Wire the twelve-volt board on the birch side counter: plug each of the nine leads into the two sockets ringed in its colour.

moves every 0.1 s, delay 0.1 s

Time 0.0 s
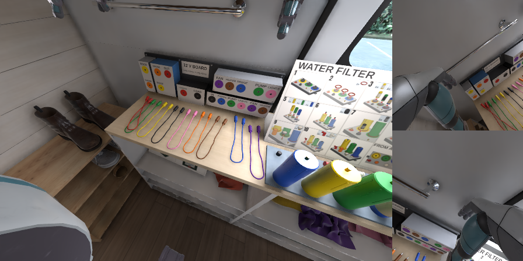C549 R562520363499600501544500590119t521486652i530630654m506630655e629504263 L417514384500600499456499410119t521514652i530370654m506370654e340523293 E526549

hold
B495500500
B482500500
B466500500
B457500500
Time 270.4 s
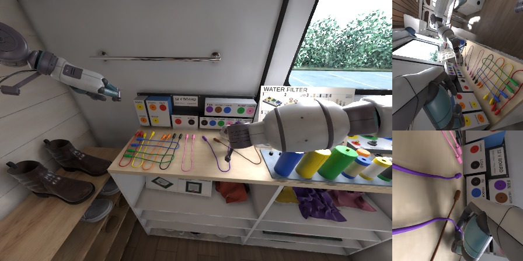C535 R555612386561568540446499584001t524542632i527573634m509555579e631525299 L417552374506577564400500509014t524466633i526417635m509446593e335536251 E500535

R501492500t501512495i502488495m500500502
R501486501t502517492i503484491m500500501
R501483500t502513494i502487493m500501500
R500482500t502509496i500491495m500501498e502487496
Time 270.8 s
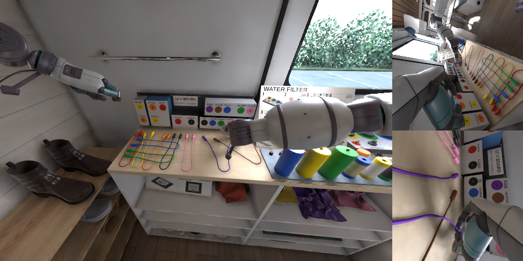C535 R555608386562568540446500584000t523544632i531572635m509555580e632524298 L417552374506577564400500509014t524466633i526417635m509446593e335536251 E500535

R500482500t502505498i498493496
R499483500t502506498
R500483500
R500482500
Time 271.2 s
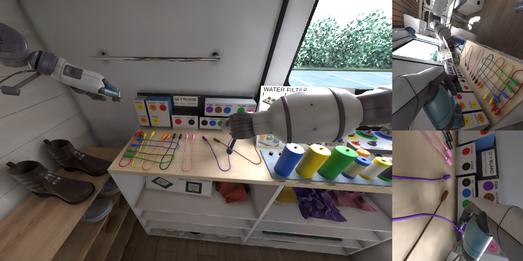C535 R555600386562568540446500584001t524542633i527572635m509556578e633519296 L417552374506577564400500509014t524466633i526417635m509446593e335536251 E500535

R501483501499499500500
R501488502496495501500
R503493503494491502500e511490487
R505499504491487502500t502508497i501492496
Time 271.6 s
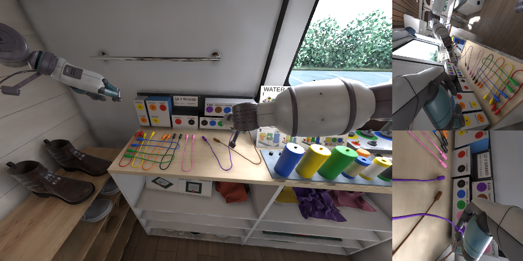C535 R556595386558570540440503580001t524542633i527572635m509556578e635516293 L417552374506577564400500509014t524466633i526417635m509446593e335536251 E500535

R506502505489485502500t502510496i501490495
R505504506488484501500t502512495i502489494
R505504506489484501500t503514494i503487493e510501490
R504504507489484500500t503516493i503485492e507505494
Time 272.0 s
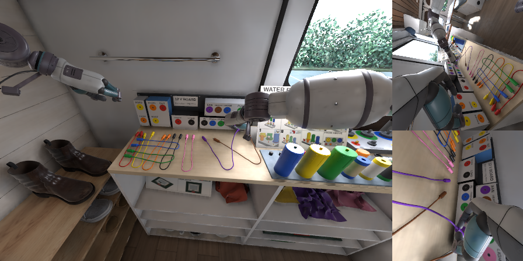C535 R557596388550576541426513566001t524542633i527572635m509556578e638514289 L417552374506577564400500509014t524466633i526417635m509446593e335536251 E500535

R505505506489484500500t503517492i503484490e504505497
R504505506489484499500e499497500
R504503507489485498500e495495504
R504505506489485496500e492495507
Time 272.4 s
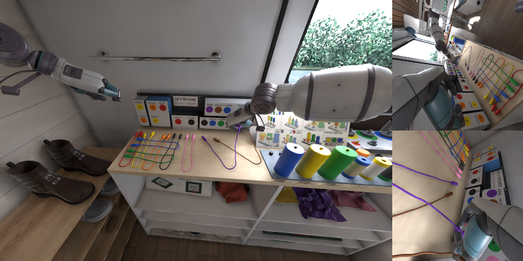C535 R558598391541582539413523543001t524543633i527572635m509556578e639514288 L417552374506577564400500509014t524466633i526417635m509446593e335536251 E500535

R504505506489484496500
R503505506490485495500
R502504506492487496500
R502503504494489496500
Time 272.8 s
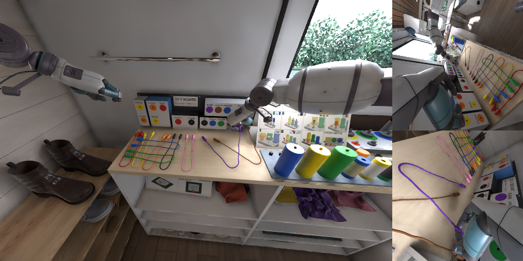C535 R559600393539585536408532523001t524543633i527572635m509556578e637514291 L417552374506577564400500509014t524466633i526417635m509446593e335536251 E500535

R502503502495492497500
R501501502496495498500
R500501502497496498500t503513494i503487492
Rt502509496i502490494m500500499
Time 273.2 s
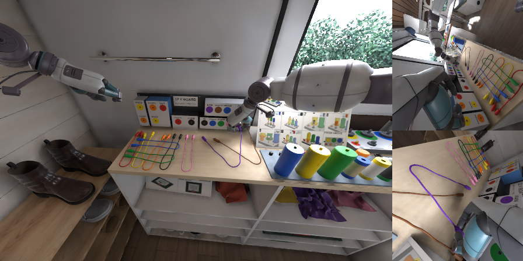C535 R560601394538586535408537511001t524543633i527572635m509556578e634516294 L417552374506577564400500509014t524466633i526417635m509446593e335536251 E500535

Rt502506497i501492495
hold
Rm500500501
hold
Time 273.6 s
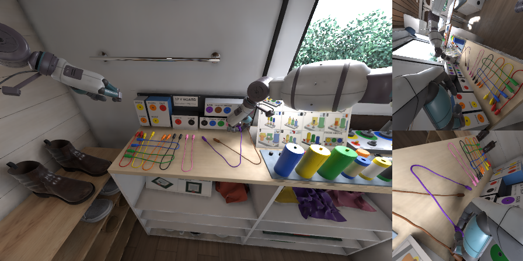C535 R560601394538586535408538509002t525542633i527572635m509556577e634516294 L417552374506577564400500509014t524466633i526417635m509446593e335536251 E500535

hold
R500500503502499500500
R500500506504497500500e500497499
R499500507505496499500e499497500
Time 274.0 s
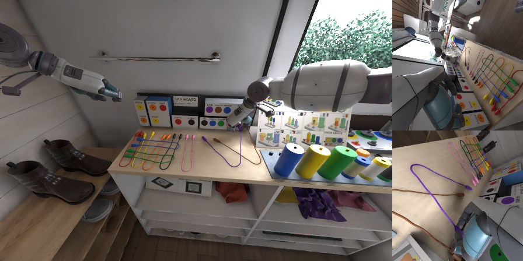C535 R560601395538585538408538508002t525542633i527572634m509556578e634516294 L417552374506577564400500509014t524466633i526417635m509446593e335536251 E500535

R498500507505497499500
R499500507503498500500
R500500507
R501500506501499500500
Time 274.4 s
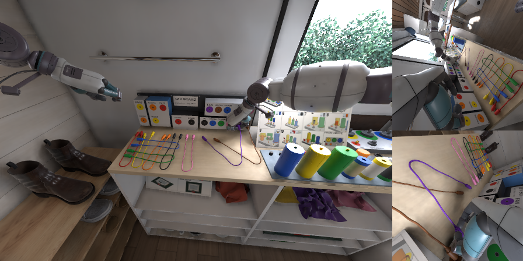C535 R560601398537583543408538507002t525542633i527572634m509556578e633515294 L417552374506577564400500509014t524466633i526417635m509446593e335536251 E500535

R500500505
hold
Rt500508497
hold
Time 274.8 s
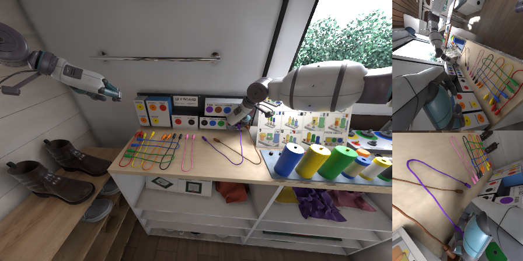C535 R560601400537582543408538507002t525542633i527572634m509556578e633516295 L417552374506577564400500509014t524466633i526417635m509446593e335536251 E500535

Rt500507497i501493496
hold
Rt500508497i501492496
R500500501
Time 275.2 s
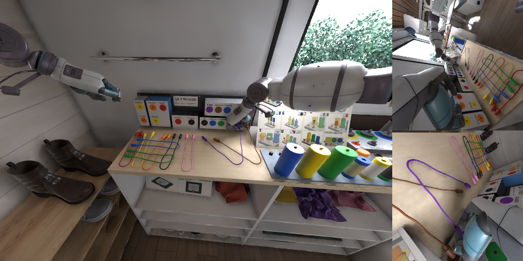C535 R560601400537582544408538507002t525542633i527572634m509556578e633516295 L417552374506577564400500509014t524466633i526417635m509446593e335536251 E500535

R501500503
R501500505t501510496i502490494
R501501505t501512495i502489493
Rt502514494i503487492
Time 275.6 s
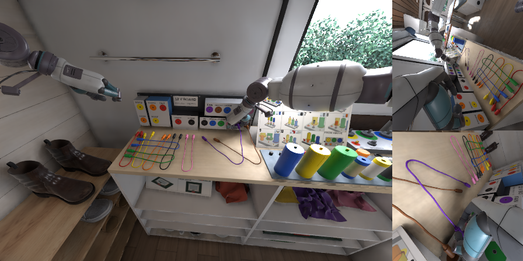C535 R560601401537582544408538507002t525542633i527572634m509556578e633516295 L417552374506577564400500509014t524466633i526417635m509446593e335536251 E500535

Rt501515493i503486492
Rt501517492i503484491
hold
R500501502
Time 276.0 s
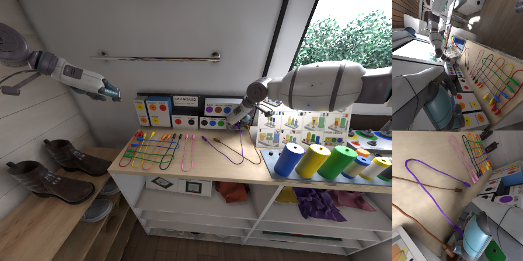C535 R560601401537582544408538507001t525542633i531571634m509556578e632516296 L417552374506577564400500509014t524466633i526417635m509446593e335536251 E500535

hold
hold
R499502503t502520490i499483488
R499502505t503526486i500478484
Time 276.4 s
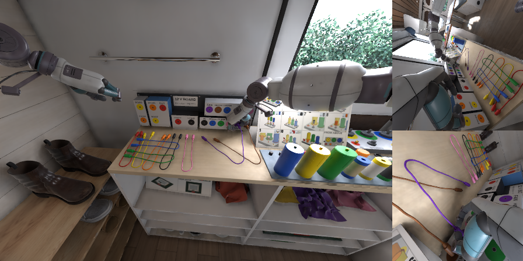C535 R560601401537582544408538507000t525543633i531570634m509556578e632517296 L417552374506577564400500509014t524466633i526417635m509446593e335536251 E500535

R499501507t504527485i502477483
R499500508t504528485i505475482
hold
Rt503529483i505475484
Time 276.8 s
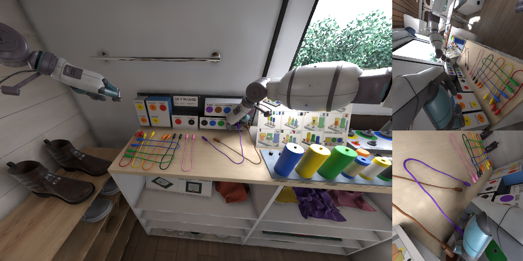C535 R560602402537582543408538507001t525543633i527571634m509556578e631517297 L417552374506577564400500509014t524466633i526417635m509446593e335536251 E500535

R500499505
R500499503
hold
hold
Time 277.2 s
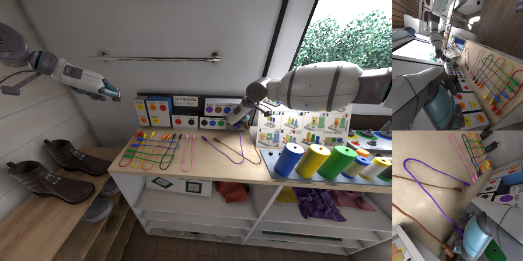C535 R560601402537582543408538507000t526543633i528571635m509556578e632517296 L417552374506577564400500509014t524466633i526417635m509446593e335536251 E500535

hold
R499500502t501515492i502486492
R499499501t500500499i500499500
R497493499t500499500i500501500
R494486497e498490499
R491480494t501500500i500501500
R490478492t500498500i500503500m500499503
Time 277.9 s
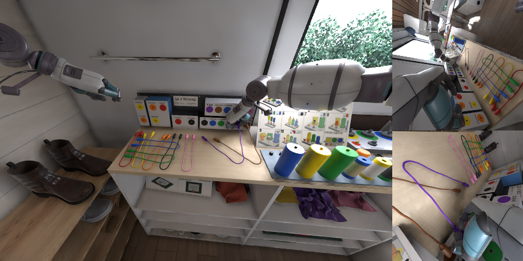C535 R559599401537582544408538507002t526541633i528572635m509556578e632515296 L417552374506577564400500509014t524466633i526417635m509446593e335536251 E500535

R493482493t499495500i499507500m500498508
R496489496t498492500i498509500m500498509
R498495499t499495500m500499509
R499498500t499497500m500500506
